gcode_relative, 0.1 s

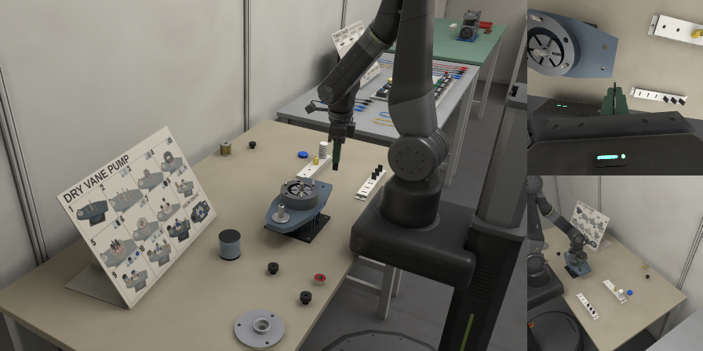R 303 -93 165, 0 -1 -100, 27 -96 1, 3. Base. Camera -133 1116 799, 43 -76 -48, -87 -50 1

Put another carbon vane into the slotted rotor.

G91 G1 X8.9 Y24.3 Z10.0 A0.2 B0.1 C2.6 S0.0
